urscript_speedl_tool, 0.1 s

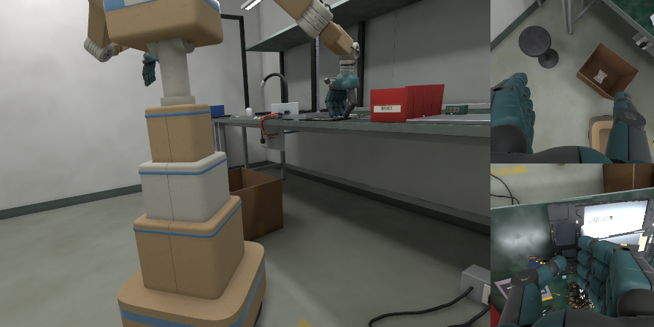R 465 61 1266, -4 99 13, -33 -14 93, 20, tips 0 -25 180, 43 21 184, 14 21 184, -14 21 184, -43 21 184. L -509 -205 1698, 13 90 42, 95 0 -30, 156, tips 0 97 180, 43 -93 183, 14 -93 183, -14 -93 183, -43 -93 183. Camera 858, -2 22 98, 100 7 0

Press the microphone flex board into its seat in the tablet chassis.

speedl(in_tool([0.002, 0.035, 0.009, 0.02, 0.02, -0.09]), a=5) # right
rq_move(220) # right
set_thumb([0.000, 0.000, 0.000]) # right
set_index([0.000, 0.000, 0.000]) # right
set_middle([0.000, 0.000, 0.000]) # right
set_ring([0.000, 0.000, 0.000]) # right
set_little([0.000, 0.000, 0.000]) # right
speedl(in_tool([0.000, 0.000, 0.000, 0.00, 0.00, 0.00]), a=5) # left
rq_move(0) # left
set_thumb([0.000, 0.000, 0.000]) # left
set_index([0.000, 0.000, 0.000]) # left
set_middle([0.000, 0.000, 0.000]) # left
set_ring([0.000, 0.000, 0.000]) # left
set_little([0.000, 0.000, 0.000]) # left
